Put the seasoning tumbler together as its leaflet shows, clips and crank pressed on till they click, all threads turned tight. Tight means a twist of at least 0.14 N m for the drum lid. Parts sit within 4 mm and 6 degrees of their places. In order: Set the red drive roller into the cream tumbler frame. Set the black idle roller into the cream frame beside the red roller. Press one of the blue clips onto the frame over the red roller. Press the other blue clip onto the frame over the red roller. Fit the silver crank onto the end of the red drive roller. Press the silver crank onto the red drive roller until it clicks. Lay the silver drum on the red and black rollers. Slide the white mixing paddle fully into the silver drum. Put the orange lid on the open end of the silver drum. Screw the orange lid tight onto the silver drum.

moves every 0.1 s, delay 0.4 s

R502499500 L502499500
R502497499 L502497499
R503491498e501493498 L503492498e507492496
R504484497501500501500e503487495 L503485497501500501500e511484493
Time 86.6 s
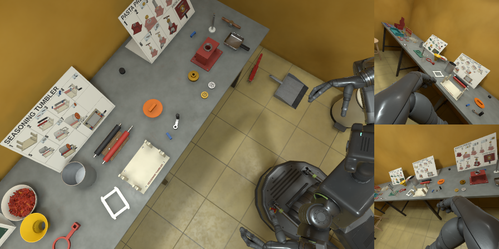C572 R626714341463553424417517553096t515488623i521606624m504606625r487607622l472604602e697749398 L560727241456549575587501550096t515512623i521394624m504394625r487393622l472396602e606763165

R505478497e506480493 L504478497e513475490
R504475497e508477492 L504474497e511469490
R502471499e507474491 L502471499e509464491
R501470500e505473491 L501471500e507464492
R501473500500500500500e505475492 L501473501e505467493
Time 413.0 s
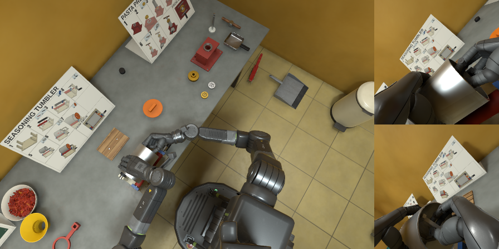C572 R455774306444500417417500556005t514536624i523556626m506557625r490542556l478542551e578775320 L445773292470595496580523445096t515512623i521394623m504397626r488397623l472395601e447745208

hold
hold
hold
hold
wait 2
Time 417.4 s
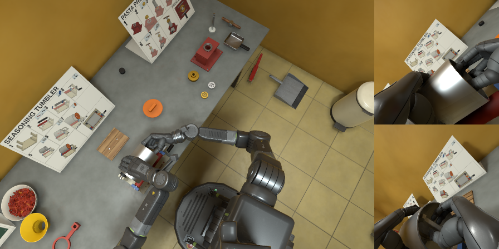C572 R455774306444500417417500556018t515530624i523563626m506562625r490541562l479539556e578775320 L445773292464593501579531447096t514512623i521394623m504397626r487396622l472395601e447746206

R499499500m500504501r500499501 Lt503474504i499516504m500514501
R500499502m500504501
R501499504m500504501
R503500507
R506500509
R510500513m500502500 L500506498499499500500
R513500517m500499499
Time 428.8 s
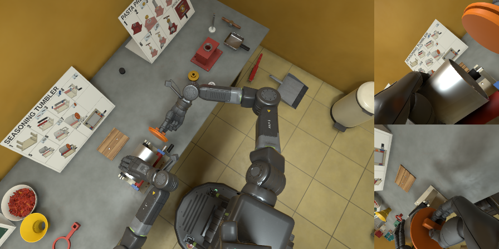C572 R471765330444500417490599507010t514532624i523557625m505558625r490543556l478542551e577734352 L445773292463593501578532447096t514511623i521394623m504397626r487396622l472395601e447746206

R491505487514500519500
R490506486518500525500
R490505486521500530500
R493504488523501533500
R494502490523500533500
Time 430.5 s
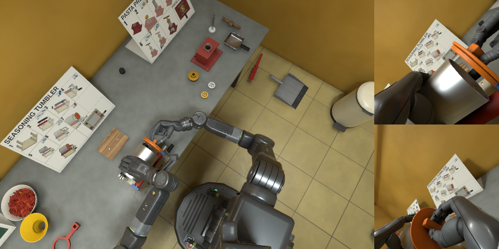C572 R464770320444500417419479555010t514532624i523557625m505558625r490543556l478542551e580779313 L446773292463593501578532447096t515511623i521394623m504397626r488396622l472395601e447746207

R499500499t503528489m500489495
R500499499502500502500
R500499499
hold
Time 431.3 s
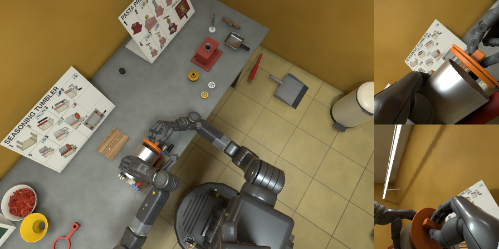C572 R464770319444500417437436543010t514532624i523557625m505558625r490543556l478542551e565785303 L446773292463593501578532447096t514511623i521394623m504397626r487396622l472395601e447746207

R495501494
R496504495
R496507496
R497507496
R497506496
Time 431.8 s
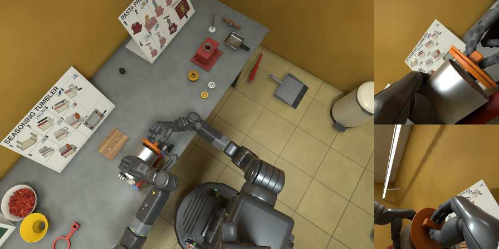C572 R463770319444500417437436543010t514532624i523557625m505558625r490543556l478542551e565785303 L446773292463593501578532447096t514511623i521394623m504397626r487396622l472395601e447746207

R498503496e500499501
R498501496e501499502
Re500500501
R498500498t505528489i497483493
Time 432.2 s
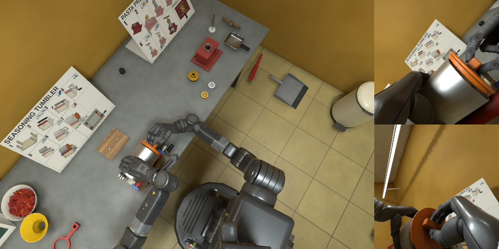C572 R462772317444500417437436543010t514532624i523557625m505558625r490543556l478542551e564786302 L446773292463593501578532447096t514511623i521394623m504397626r487396622l472395601e447746207

hold
hold
R499499499497500496500
R499499499493500490500
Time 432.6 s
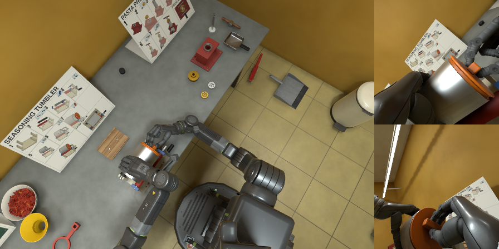C572 R461773316444500417437436543010t513532624i523556625m505558625r490543556l478542551e564785302 L446773292463593501578532447096t514511623i521394623m504397626r487396622l472395601e448746207

R499500499487500481500
R499500499482500474500
R499500499478500469500e538483530
R499500499476500467500
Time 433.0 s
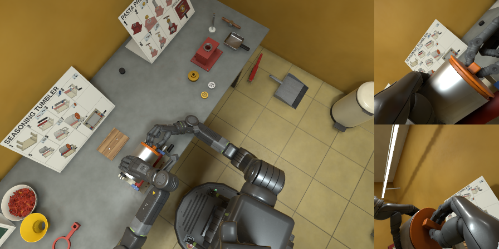C572 R461773316444500417435439544010t513532624i523556625m505558625r490543556l478542551e564786302 L446773292463593501578532447096t514511623i521394623m504397626r487396622l472395601e447746207

R499499499476500466500
R498499498476500465500
R498499498476500466500e512435570
R498499498475500466500
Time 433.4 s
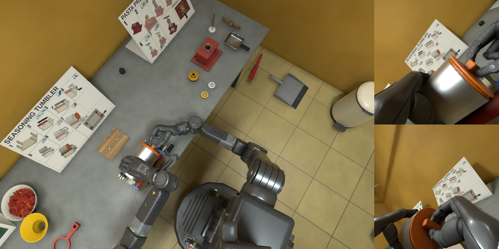C572 R461774316444500417419477554010t513532624i523556625m505558625r490543556l478542551e575782308 L446773292463593501578532447096t514511623i521394623m504397626r487396622l472395601e447746207

R499499498475500465500t507528489m500488494
R499499499475500464500
R499499499475501464500
R499499499475501465500
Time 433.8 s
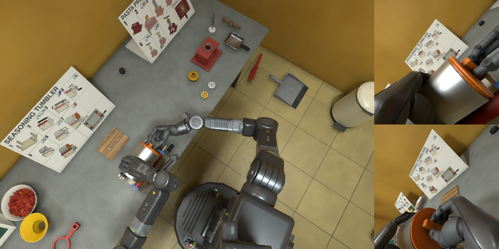C572 R461774316444500417421531553010t513532624i523556625m505559625r490543556l478542551e584764331 L446773292463593501578532447096t514511623i521394623m504397626r487396622l472395601e447746207

R499499499475500465500
R498499499475499465500
R498499499476499465500
R498499500476500465500
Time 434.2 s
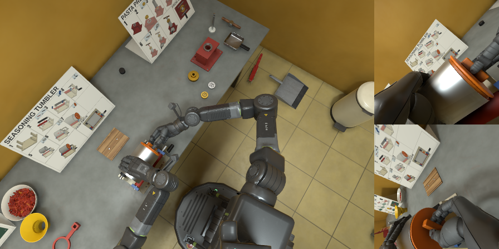C572 R461774315444500417448578535010t513532624i523556625m506559625r490543556l478542551e579742348 L445773292463593501578532447096t514511623i521394623m504397626r487396622l472395601e447746206

R498499499475500465500
R498499499475500465500t508528489
R498499499475500466500
R498499499475500466500
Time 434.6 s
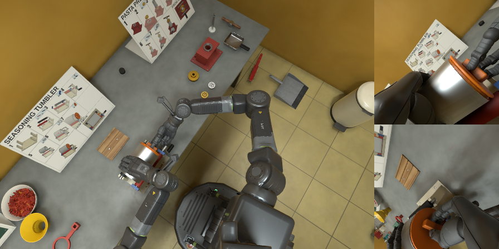C572 R461774315444500417491599506010t513532624i523556625m506559625r490543556l478542551e570739351 L446773292463593501578532447096t515511623i521394623m504397626r488396622l472395601e447746206

R498499500476500467500
R498499500477500469500
R498499500482500476500
R498499500487500484500t509528489i497483492
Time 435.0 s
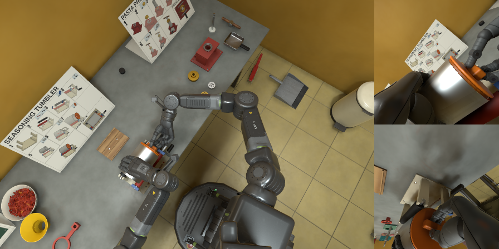C572 R461774315444500417536590476010t513532624i523556625m506559625r490543556l478542551e558740350 L446773292463593501578532447096t515511623i521394623m504397626r488396622l472395601e447746207

R498499500493500492500
hold
hold
Rt507522492i496487494m499490495
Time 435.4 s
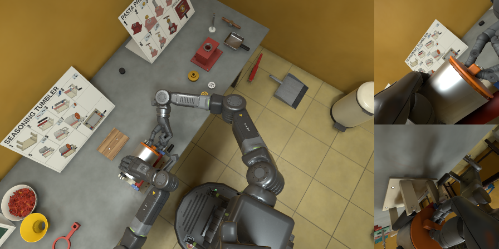C572 R461774315444501417566562456010t513532624i523556625m506559625r490543556l478542551e546742348 L445773292463593501578532447096t515511623i521394623m504397626r488396622l472395601e447746207

Rt503508498i498496498m500497498
Rt500499500i500501500m500501500
Rt500499500i501501500m500501500
Rt501498500i501501500m500501500
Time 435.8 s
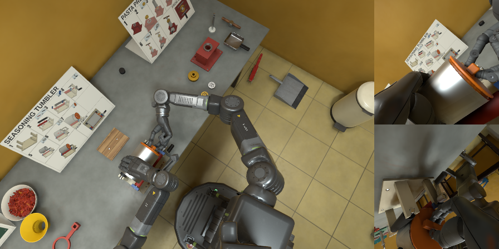C572 R461774315444500417569556454010t513532624i525555625m506559625r490543556l478542551e544743347 L446773292463593501578532447096t515511623i521394623m504397626r488396622l472395601e447746207

R498499499t501498500i500501500m500502500
R499499499500500500500t501495500i500507500m500505500r500499501l500499501
Rt501495500i500511500m500507500r500499502
Rt501497500i499509500m500505500r500498506l500499504
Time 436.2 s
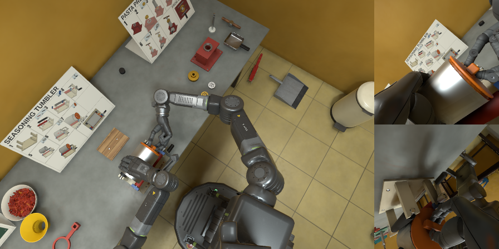C572 R461774315444500417569556454014t512530624i525558625m506561626r490543556l478542551e544743347 L446773292463593501578532447096t515511623i521394623m504397626r488396622l472395601e447746207

Ri499504500m500502500r500499504
Rt501500500i499500500r500499507l501499506
R500499500
R502499502501500501500r500499503l501499504 Lt503474504i499518504m500513501r499507502
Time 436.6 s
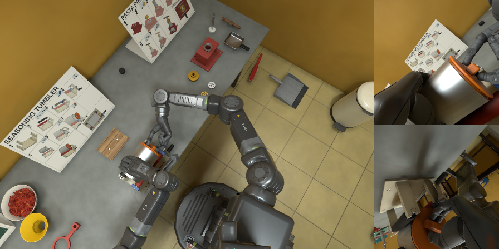C572 R461774315444500417569556454026t514525624i525567626m507567626r490542557l478541552e544743347 L446773292463593501578532447096t515511623i521394623m504397626r488396622l472395601e447746207

R505498507505500507500r500500502l500500502
R508498511510500515500l500500501
R508499511520500528500e534489510
R506500507528500539500t500501500e545488511
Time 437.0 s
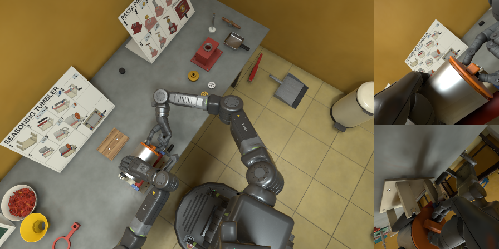C572 R461774315444500417569556454028t515525624i524568625m507568626r490541565l479539558e544743347 L446773292463593501578532447096t515511623i521394623m504397626r487396622l472395601e447746207

R503499503534500547500
R501499500535500549500
R500498499535500549500
R500498499535500549500
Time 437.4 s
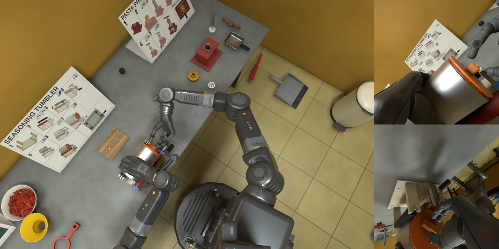C572 R463774319444500417556573462028t515525624i524568625m507568626r490540566l479539559e551741349 L446773292463593501578532446096t514511623i520394623m503397626r487396623l472395601e447746207

R500499499534500549500
R500499499534500548500
R499499499531501545500
R498499499530501543500
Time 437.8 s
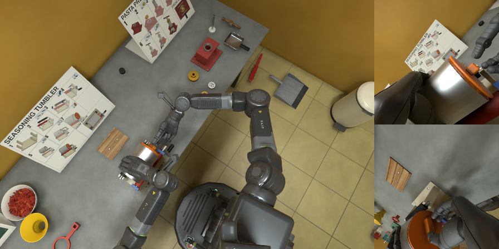C572 R464774320444500417497600502027t515526624i524568625m507568626r490541566l479539559e569738351 L446773292463593501578532446096t514511623i520394623m503397626r487396623l472395601e447746207

R498500499529501542500
R500500500530501542500
R501501501530501543500
R500501500532501545500e469568422
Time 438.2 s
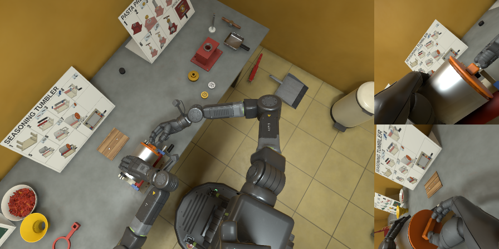C572 R464774319445500417434562543027t515526624i524568625m507568626r490541566l479539559e582742347 L446773292463593501578532446096t514511623i520394623m503397626r487396623l472395601e447746207

R498501497531500544500 Lt502474504i501518504m500513501r501506501
R494499492527500538500
R492499489519500527500
R491499488511500515500
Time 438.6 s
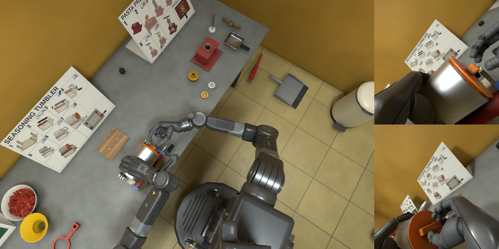C572 R464774320444500417417498556027t515526624i524568625m507568626r490541566l479539559e585770324 L446773292463593501578532446096t514511623i520394623m503397626r487396623l472395601e447746207

R493499491
R496499494501500501500
hold
hold
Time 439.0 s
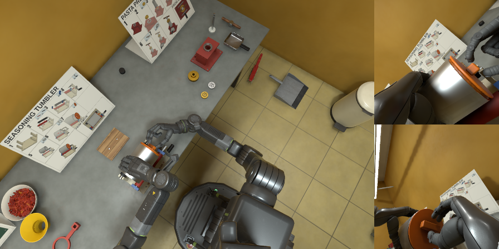C572 R462774318444500417429449548027t515526624i524568625m507568626r490541566l479539559e569784305 L446773292463593501578532447096t515511623i521395623m503397626r487396622l472395601e447746207

hold
Rt500503500i500496500m500496500
Rt500505500i500495500m500494500
Rt500505500i500494500m500494500
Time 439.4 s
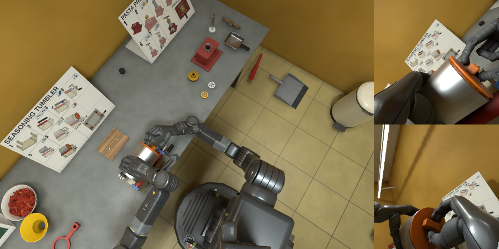C572 R461774315444500417432443546027t515526624i524568625m507568626r490541566l479539559e567785303 L446773292463593501578532447096t514511623i521395623m503397626r487396622l472395601e447746207

Rt500504500i500494500m500494500
Rt500504500i500494500m500494500
Rt500499500i500494500m500499500
Ri500494500m500500499
Rt501509497i499496498m499494497r500500499
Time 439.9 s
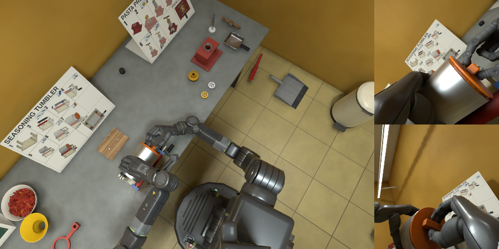C572 R461774315444500417432444546017t515530625i524562626m507562626r490541566l479539559e567785303 L446773292463593501578532447096t514511623i521395623m503397626r487396622l472395601e447746207

Rt502523492i498490495m499487494r500500497l500500498
Rt504535485i496484492m499482491l501500497
Rt505536484i496482492m499481491r500500497
Rr500500497l501501497
Rr500500497
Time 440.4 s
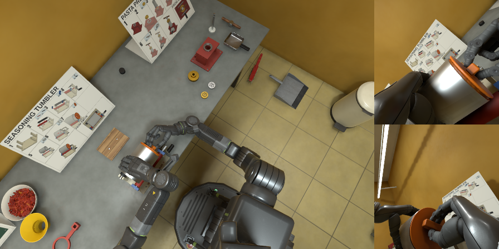C572 R461774316444500417432444546013t515530624i524557626m507561626r490541566l479539559e567785303 L446773292463593501578532447096t514511623i521395623m503397626r487396622l472395601e447746207

R500499499498500498500t505535483r500500497l500500498
R500499499496500494500m494482490r500500497l500500498
R500499499490500486500
R499500499485500478500i497483492m494481490r500501497l500501498
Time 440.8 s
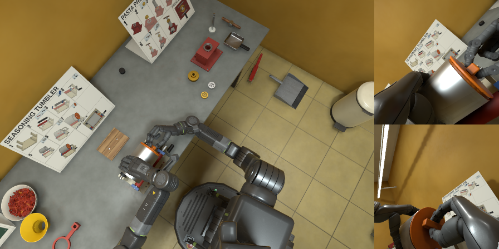C572 R461774315444500417432444546010t515533624i523557625m511559625r490540562l479539556e567785303 L446773292463593501578532447096t514511623i521395623m503397626r487396622l472395601e447746207

R499500499480500472500e534480532
R500499499477500468500
R500499499476500466500t506535483i496485493r499501499l500501499
R499498498476500466500
